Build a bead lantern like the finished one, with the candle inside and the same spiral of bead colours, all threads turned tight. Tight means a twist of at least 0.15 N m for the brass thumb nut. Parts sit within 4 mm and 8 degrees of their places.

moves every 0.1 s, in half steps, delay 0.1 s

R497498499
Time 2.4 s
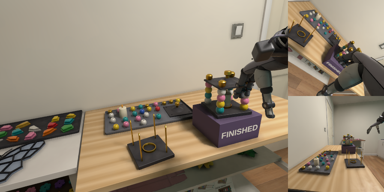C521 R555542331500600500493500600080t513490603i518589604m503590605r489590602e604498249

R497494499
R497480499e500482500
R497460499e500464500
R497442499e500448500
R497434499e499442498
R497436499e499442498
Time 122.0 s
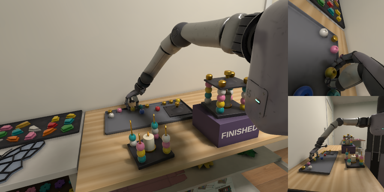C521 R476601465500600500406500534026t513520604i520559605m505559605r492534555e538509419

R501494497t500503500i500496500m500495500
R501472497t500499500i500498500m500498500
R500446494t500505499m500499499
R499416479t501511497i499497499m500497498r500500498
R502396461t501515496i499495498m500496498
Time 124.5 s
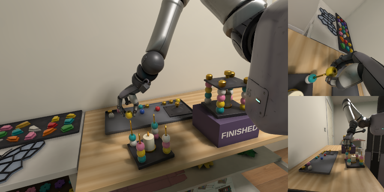C521 R481569383500600500406500534021t513523604i520557605m505556605r492536547e540465400

hold
hold
R501506497i499495499
R503516497
R501526497
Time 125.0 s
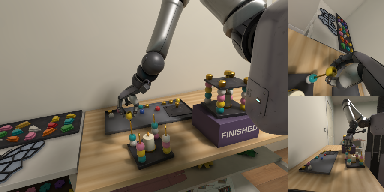C521 R482570383500600500406500534021t513522604i520557605m505556605r491537547e540466401

R501536497
R499556498
R501572497
R501574497e466572530
R501564497t500506499i499496499
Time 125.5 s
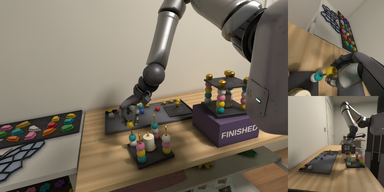C521 R482582383500600500406500534021t513522604i520557605m505556605r491537547e534476405

R501542497t500502500i500499500m500499500
R501522497t500499500i500501500m500501500
Rt500498500i500502500m500502500
R499502498t500497500i500504500m500504500
Rt500496500i500505500m500505500
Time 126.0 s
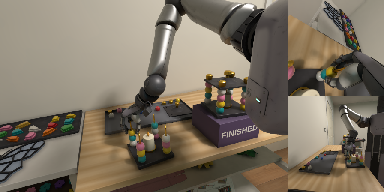C521 R482587383500600500406500534026t512520604i520559605m505558605r491537547e531481407

Rt500496500r500499503
Rm500503500r501498505
Rr501498505
R501484497r500499505
R501460497r500499504
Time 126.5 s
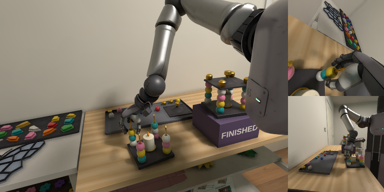C521 R482587383500600500406500534034t512516604i520563606m505563605r492534552e531482407

R501434504
R501412516
R499418542500506500500
R497440575496516501500
R493468595494528502500e548482511
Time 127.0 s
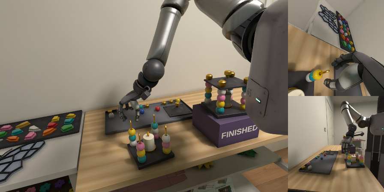C521 R482573389500600499407500537034t512516604i520563606m505563605r492534555e541468404

R490488598491538505500e533502518
R486498591491544505500e519512519
R485502581492546507500
R482504573492546507500
R483506569492546507500
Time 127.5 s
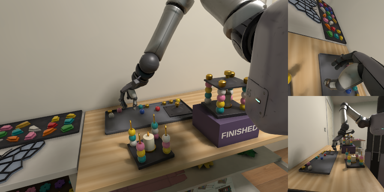C521 R479572407495600493421500562034t512516604i520563606m505563605r492534555e545470408

R481506563494546506500
R478506560494546508500
R476508556495546510500
R476510556495546510500
R474512555495546510500
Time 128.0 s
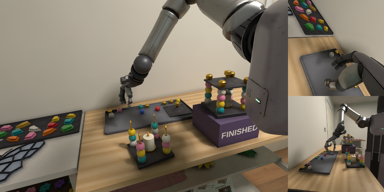C521 R475574419488599492443500582034t512516604i520563606m505563605r492534555e543473409

R471512554495546510500
R469512552495546510500
R468512551497546511500
R466514551497546511500
R462518551499546511500
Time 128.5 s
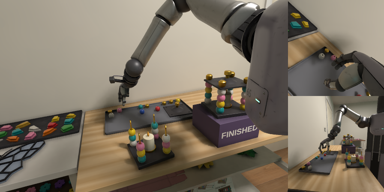C521 R467577431477597494475500597034t512516604i520563606m505563605r492534555e535480409

R458522552499546511500
R454526551500546513500
R448534553500544513500
R442544555502544512500
R446554547501536510500
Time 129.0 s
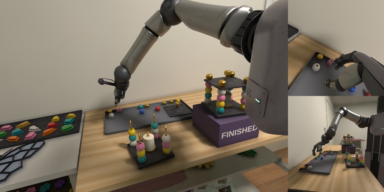C521 R457583443469595502507500600034t512516604i520563606m505563605r492534555e524491406

R457560535
R473550521501510504500
R487530511
hold
hold
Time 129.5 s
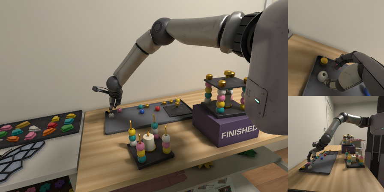C521 R451592449467594506517500598034t512516604i520563606m505563605r492534555e518504403

R501498497
hold
R501500497
R494510500
R488524502
R486536502
